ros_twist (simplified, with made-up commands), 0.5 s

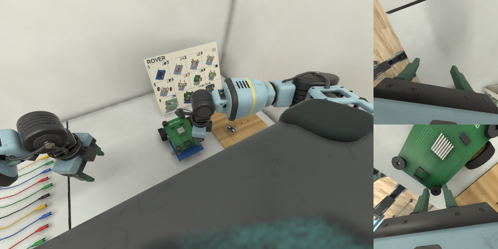R 397 -223 845, 0 0 -100, 80 -59 0, 33. L 432 163 911, 1 0 -100, 88 -47 1, 78. Base. Camera 142 -34 1372, 52 -27 -81, -46 -89 0

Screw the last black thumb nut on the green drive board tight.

right_twist: {linear: {x: 0.000, y: 0.000, z: 0.000}, angular: {x: 0.00, y: 0.00, z: -0.81}}
right_gripper: {position: 0.000}
left_twist: {linear: {x: 0.000, y: 0.000, z: 0.000}, angular: {x: 0.00, y: 0.00, z: 0.00}}
left_gripper: {position: 0.078}
cmd_vel: {linear: {x: 0.000, y: 0.000}, angular: {z: 0.000}}
